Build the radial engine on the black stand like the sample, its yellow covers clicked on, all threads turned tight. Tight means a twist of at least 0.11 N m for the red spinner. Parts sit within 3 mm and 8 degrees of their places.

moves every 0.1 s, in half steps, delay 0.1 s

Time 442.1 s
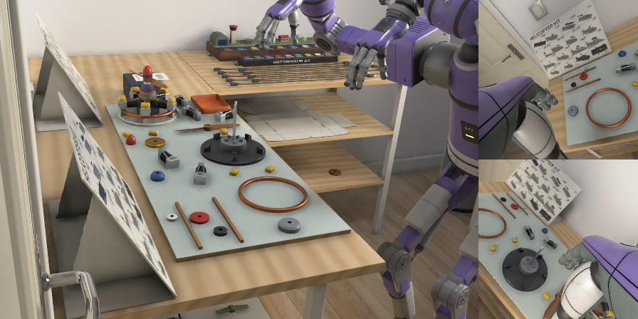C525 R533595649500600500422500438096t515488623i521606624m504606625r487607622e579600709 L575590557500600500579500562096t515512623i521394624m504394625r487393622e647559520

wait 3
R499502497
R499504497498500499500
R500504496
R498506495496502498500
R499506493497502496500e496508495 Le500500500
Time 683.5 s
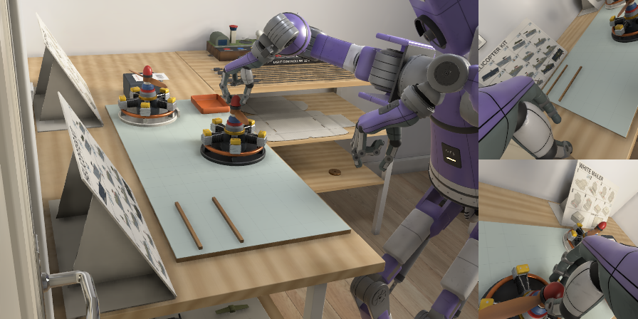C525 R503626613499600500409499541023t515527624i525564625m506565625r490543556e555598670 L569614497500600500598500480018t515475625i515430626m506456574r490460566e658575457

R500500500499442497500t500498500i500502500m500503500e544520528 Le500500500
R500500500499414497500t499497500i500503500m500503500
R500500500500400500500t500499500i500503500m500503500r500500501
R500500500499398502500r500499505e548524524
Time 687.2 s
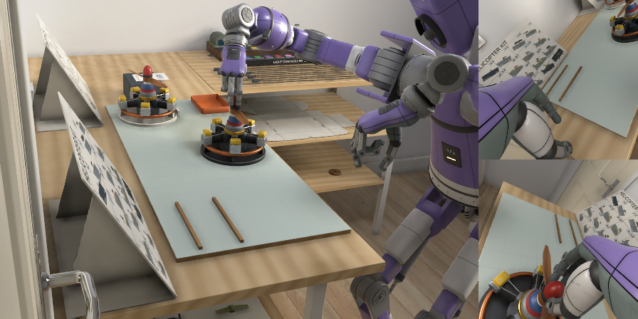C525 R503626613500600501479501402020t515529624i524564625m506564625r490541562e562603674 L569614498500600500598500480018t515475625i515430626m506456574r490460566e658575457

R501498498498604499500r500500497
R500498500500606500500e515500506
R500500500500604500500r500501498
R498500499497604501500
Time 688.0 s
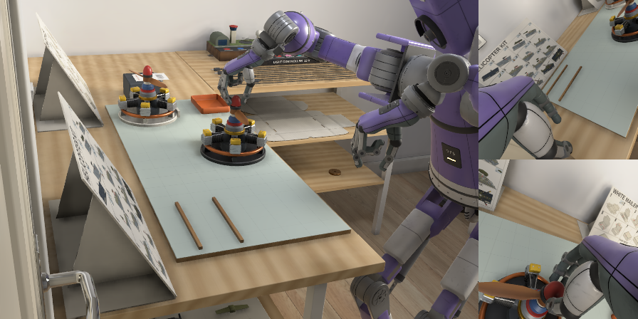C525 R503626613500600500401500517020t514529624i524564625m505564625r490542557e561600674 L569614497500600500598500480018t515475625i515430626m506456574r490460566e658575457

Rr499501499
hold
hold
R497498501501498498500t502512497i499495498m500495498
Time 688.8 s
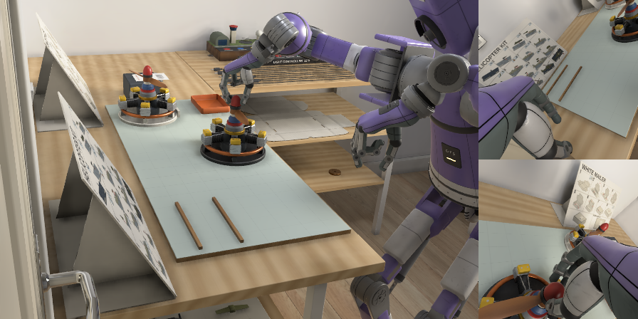C525 R503626613499600500407499538022t514527625i524564625m505564625r489543556e556598671 L569614497500600500598500480018t515475625i515430626m506456574r490460566e658575457

R500500500499414497500t500498500i500503500m500503500
R501502503498400499500t500497499i500503500m500503500e563524534
R500500500499398502500i500503500r500499501
R500500500499396502500t500499500r501498505e525520509
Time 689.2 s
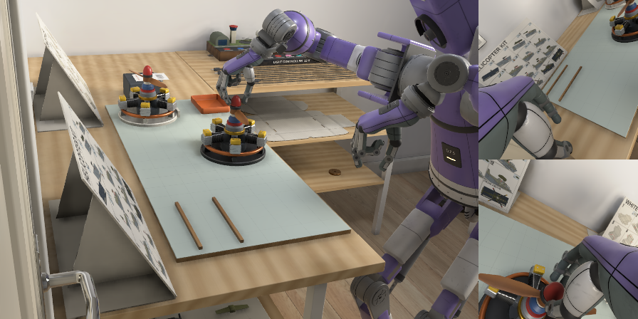C525 R503626613501600500401501484028t514524624i524568625m505568625r489543556e566602677 L569614498500600500598500480018t515475625i515430626m506456574r490460566e658575457

R499500502500398500500m501501500r501499505
R499500502498398499500t501501500r500499505
R500500500498398499500t501501500r500499505
R500500500500396500500r500499505e453488474
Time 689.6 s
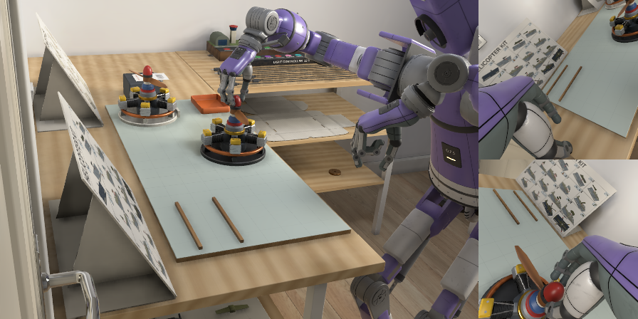C525 R503626613501600500439500421031t514523624i524570625m506569625r490542561e568604678 L569614497500600500598500480018t515475625i515430626m506456574r490460566e658575457

R498500499500396500500
R498500499500398500500
R500502500500396500500
R500500500501396503500
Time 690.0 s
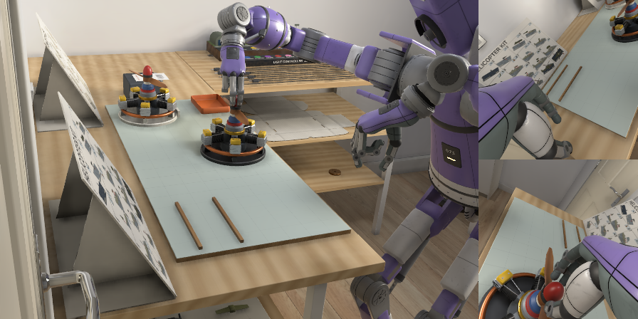C525 R503626613501600500509500400030t515524624i524570625m506569625r490540566e557600671 L569614497500600500598500480018t515475625i515430626m506456574r490460566e658575457

R500500500501402503500
R500500500500426500500
R500500500501450498500
R500500500502464501500
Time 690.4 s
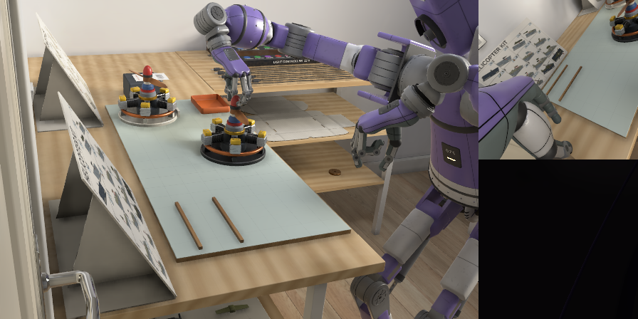C525 R503626613500600499569499428030t515524624i524570625m506569625r490541566e545595661 L569614497500600500598500480018t515475625i515430626m506456574r490460566e658575457

R500500500502466501500
R500502500502466501500e487476482 Le500502500
R501502498502470501500e492462485
R500498500500480500500
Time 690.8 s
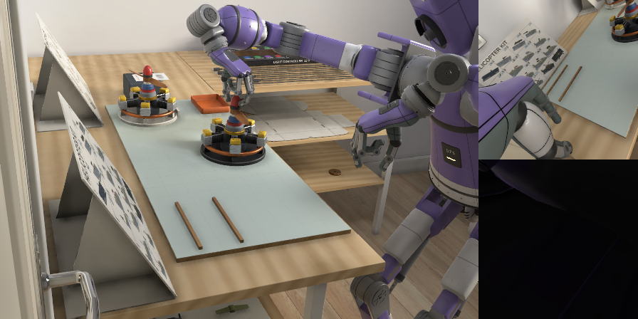C525 R503626613501600500586500448030t515524624i524570625m506569625r490541566e541593656 L569614497500600500598500480018t515475625i515430626m506456574r490460566e658575457

R501500503500492500500
hold
hold
R498500499500504500500t500501500i499498500m500499500
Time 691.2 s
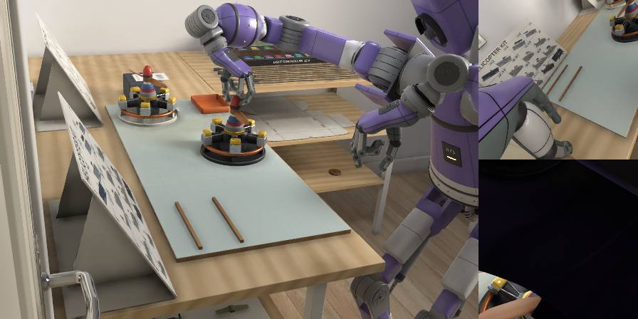C525 R503626613500600500590500456030t515524624i524570625m506569625r490541566e541589655 L569614497500600500598500480018t515475625i515430626m506456574r490460566e658575457

R498500499500506500500t500504500i499496500m500496500
R500500500500508500500i500496500
R502500501500516500500t500504500i500496500m500496500
R501500498500552500500t500499500i500496500m500501500
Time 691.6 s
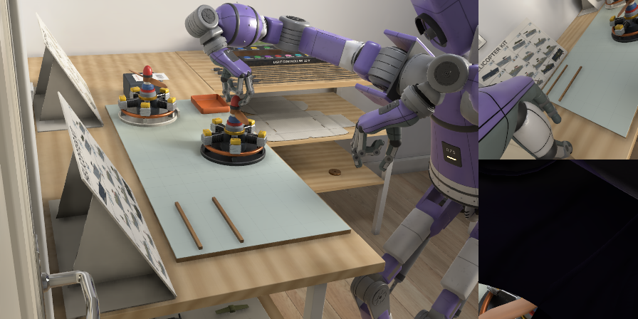C525 R503626613500600500588500453025t515527624i524566625m506567625r490541566e541590655 L569614497500600500598500480018t515475625i515430626m506456574r490460566e658575457

R500500500500590500500i500495500m500501500
R499500502500610500500t501505499i500498499m500498499
R500500500498614499500t502514497i499495498m500493498r500500498
R498500499498614499500t502522494i498491497m499489497r500500497e573540558 Le502500501
